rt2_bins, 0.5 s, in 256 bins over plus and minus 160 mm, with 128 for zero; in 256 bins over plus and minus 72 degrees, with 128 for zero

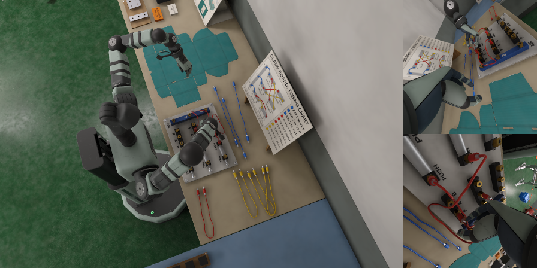R 456 48 907, 63 39 -67, -77 21 -61, 13, tips 13 21 105, 12 57 105, 6 36 62, -8 34 55. L 403 331 997, -1 0 -100, -45 89 1, 13, tips 13 -22 104, 13 -58 105, 6 -37 62, -8 -33 56. Base. Camera 254 -524 2408, 8 33 -94, 94 -33 -4

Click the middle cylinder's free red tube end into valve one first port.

0 132 129 126 128 128 128 214 128 128 128 128 128 128 128 128 128 128 128 128 128 128 128 128 128 128 216 128 128 128 128 128 128 128 128 128 128 128 128 128 128 128
